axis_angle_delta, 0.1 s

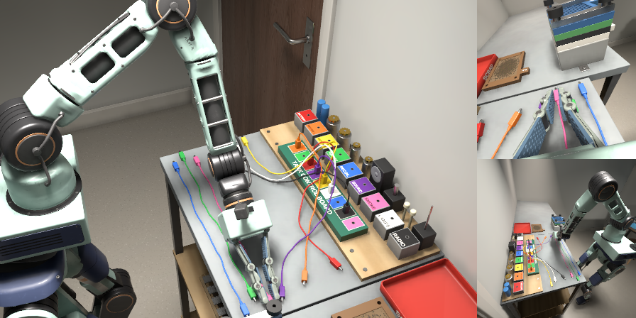R 422 -273 21, 6 -81 -58, -100 -8 0, 11. Base. Camera 159 -909 1009, 22 71 -67, 95 -30 0

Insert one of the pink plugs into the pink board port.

position: 0.2 0.2 1.4; rotation: 0.67 -0.21 -0.71 1.4; gripper: 0.0
